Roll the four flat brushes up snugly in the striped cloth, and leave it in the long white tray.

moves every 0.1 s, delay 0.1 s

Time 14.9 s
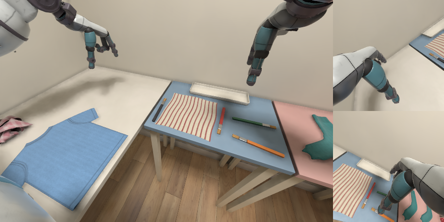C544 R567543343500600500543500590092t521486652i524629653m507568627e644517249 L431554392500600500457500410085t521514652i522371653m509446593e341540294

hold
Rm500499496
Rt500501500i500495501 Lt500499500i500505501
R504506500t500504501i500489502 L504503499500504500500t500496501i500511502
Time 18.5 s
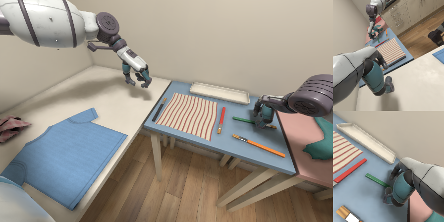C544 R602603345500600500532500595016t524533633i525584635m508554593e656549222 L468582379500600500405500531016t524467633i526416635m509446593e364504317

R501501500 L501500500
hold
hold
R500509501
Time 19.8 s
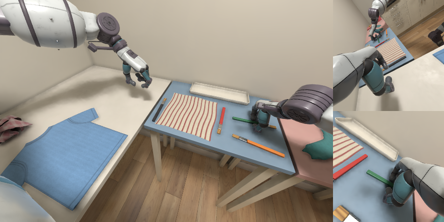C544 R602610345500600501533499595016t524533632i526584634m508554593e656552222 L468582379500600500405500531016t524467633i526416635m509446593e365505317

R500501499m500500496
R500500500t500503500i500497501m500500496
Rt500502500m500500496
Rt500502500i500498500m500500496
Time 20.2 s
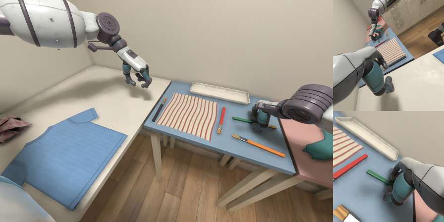C544 R602610345500600500532500595009t525538632i527580633m508554588e656552222 L468582379500600500405500531016t524467633i526416635m509446593e364504317

Rt500503500i500498500m500500496
Ri500497500m500500496
Rt500503500m501500496
Rt500503499i500497500
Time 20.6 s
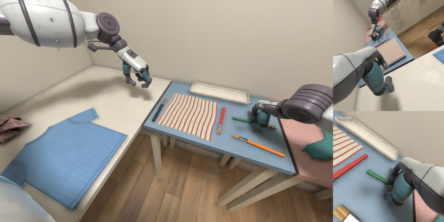C544 R602610345500600500532500595005t525541632i527577633m508554583e656552222 L468582379500600500405500531016t524467633i526416635m509446593e364504317

Ri500497500m500501498
Rt500503500m500502498
Ri500497500
R500500500t500503500
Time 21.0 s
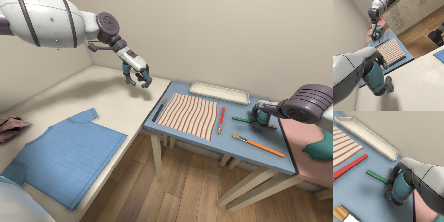C544 R602610345500600500532500595002t525543631i527575633m509555579e656552222 L468582379500600500405500531016t524467633i526416635m509446593e364504317

Rt500503499i500497499
Rt500504499i500496499
hold
hold
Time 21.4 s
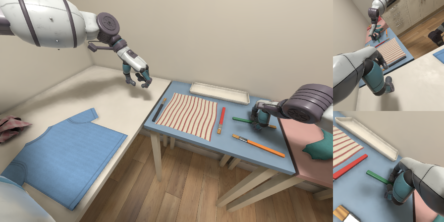C544 R602610345500600500532500595001t524544632i527574634m509556579e656552222 L468582379500600500405500531016t524467633i526416635m509446593e364504317

Ri501496499
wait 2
R500498500
R500495500
R500490500
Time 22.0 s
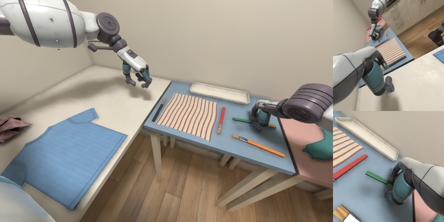C544 R602610345500600500532500595001t524544632i527574635m509556579e656551222 L468582379500600500405500531016t524467633i526416635m509446593e364504317

R498487501
R491482503
R481480505
R467485509500501500500e492494527
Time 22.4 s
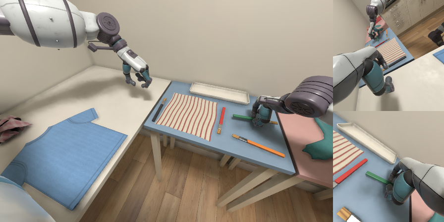C544 R600604346500600500533500595001t524544632i527574635m509556579e656550223 L468582379500600500405500531016t524467633i526416635m509446593e364504317

R457493512500503500500e488498536
R450499515499503500500e483501544
R449500515499503500500t501505498i500495498e480503546
R449500515500503499500e478503546
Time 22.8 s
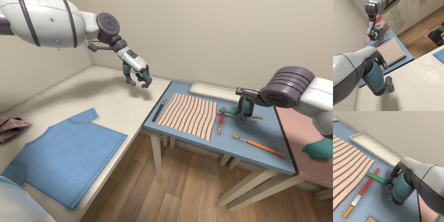C544 R582601351499600500536500593001t524544632i527574635m509556579e651549237 L468582379500600500405500531016t524467633i526416635m509446593e365504317

R449500514500503499500e476504545
R449500514500503500500e472504545
R449500515500503500500e470503544
R449500514e468502543
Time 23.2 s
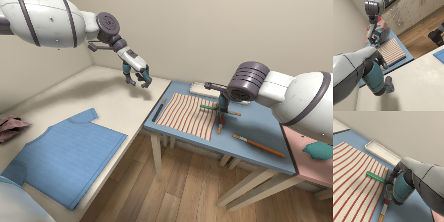C544 R561601356500600500540500592000t524544632i527574635m509556579e641550255 L468582379500600500405499531016t524467633i526416635m509446593e365504317

R450500514500502499500e467502541
R452501514500503500500e465503539
R455504513500503500500e467503534
R464512510e472508526
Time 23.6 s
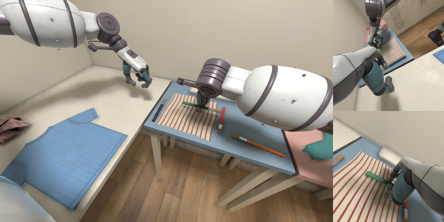C544 R540601362500600500543500590000t524544632i527574635m509556579e627552272 L468582379500600500405500531016t524467633i526416635m509446593e365504317

R474517507e480510517
R486514503
hold
R500500500
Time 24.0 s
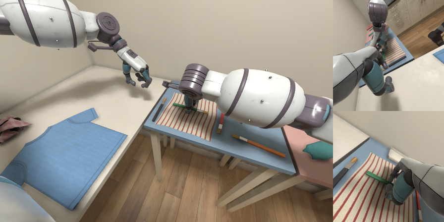C544 R531606365500600499544500590000t524544632i527574635m509556579e618554280 L468582379500600500405500531016t524467633i526416635m509446593e365504317

hold
hold
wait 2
R500499500
hold
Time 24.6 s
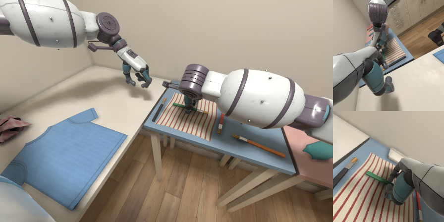C544 R531606365500600500544500590000t524544632i527574635m509556579e618555280 L468582379500600500405500531016t524467633i526416635m509446593e364504317

hold
hold
R501504500500499500500
R503508500500498500500
R503509500
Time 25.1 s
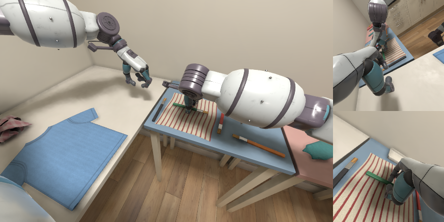C544 R531606365500600500544500590000t524544632i527574635m509556579e618555280 L468582379500600500405500531016t524467633i526416635m509446593e364504317

R501507501t501503499i500496498
Rt500501500i500499500
Rt500499500i500501500
hold
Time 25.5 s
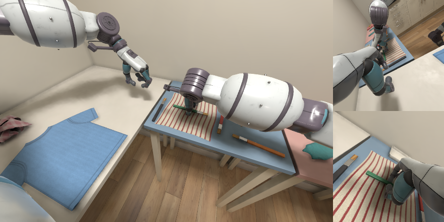C544 R532609365500600500542500591001t524544632i527574635m509556579e618556279 L468582379500600500405500531016t524467633i526416635m509446593e364504317

Rt500499500i500501500
Rt500499500i500501500
Rt500497500i499503500
hold
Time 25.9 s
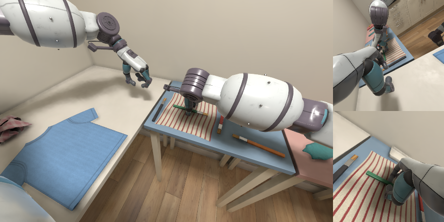C544 R532609365500600500542500591003t524542633i527576635m509556579e618556279 L468582379500600500405500531016t524467633i526416635m509446593e364504317

Rt500497500i500502500m500499503
Rt500498500i500501500m500500507
Rm500500507
Rm499500507
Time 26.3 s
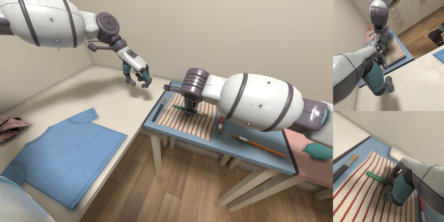C544 R532609365500600500542500591007t524539633i526578635m509555581e618556279 L468582379500600500405500531016t524467633i526416635m509446593e364504317

Rt500499501m499500507
Rm500499506
Rm500500503
Rm500500502
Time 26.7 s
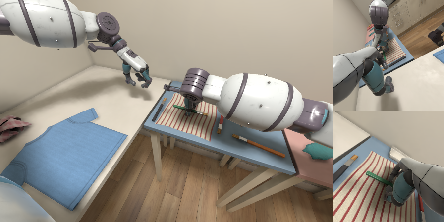C544 R532609365500600500542500591008t524538633i526579635m508555591e618556279 L468582379500600500405500531016t524467633i526416635m509446593e364504317

Rm500500501
R501497500t500498500i499502500
R502487499t500495500i499505500
R504476497e506484498
R511472490
